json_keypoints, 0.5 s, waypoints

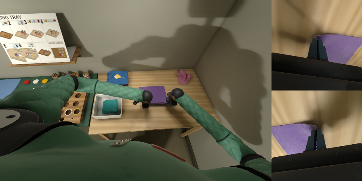R 607 -170 841, 18 5 -98, -93 -31 -19, 4. L 540 39 840, 18 5 -98, 93 30 19, 4. Base. Camera 131 15 1677, 53 13 -84, 23 -97 0
{"right": {"points": [585.4, -176.2, 959.2, 618.2, -166.0, 843.5, 595.8, -173.3, 839.0]}, "left": {"points": [518.6, 32.2, 958.3, 551.0, 42.2, 842.6, 529.0, 35.1, 838.3]}, "base": [0.0, 0.0, 0.000]}

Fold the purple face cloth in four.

{"right": {"points": [580.7, -177.9, 956.2, 610.0, -169.0, 839.7, 590.5, -175.3, 836.1]}, "left": {"points": [514.0, 30.4, 955.1, 543.1, 39.6, 838.6, 523.6, 33.3, 835.1]}}
